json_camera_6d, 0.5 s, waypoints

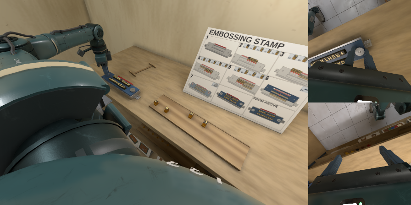R 438 300 -26, 0 68 73, -65 -55 52, 110. L -260 -162 700, 0 69 72, -25 -70 67, 25. Base. Head 49 47. Camera 443, 0 -68 -73
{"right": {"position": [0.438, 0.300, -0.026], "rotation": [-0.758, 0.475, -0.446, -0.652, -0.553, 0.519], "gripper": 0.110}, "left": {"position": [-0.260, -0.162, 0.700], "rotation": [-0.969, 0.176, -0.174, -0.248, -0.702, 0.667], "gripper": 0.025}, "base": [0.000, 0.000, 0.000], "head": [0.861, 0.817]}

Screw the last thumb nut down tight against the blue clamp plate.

{"right": {"position": [0.438, 0.300, -0.026], "rotation": [-0.758, 0.475, -0.446, -0.652, -0.553, 0.519], "gripper": 0.110}, "left": {"position": [-0.260, -0.161, 0.700], "rotation": [-0.997, 0.056, -0.061, -0.082, -0.723, 0.686], "gripper": 0.000}, "base": [0.000, 0.000, 0.000], "head": [0.861, 0.817]}
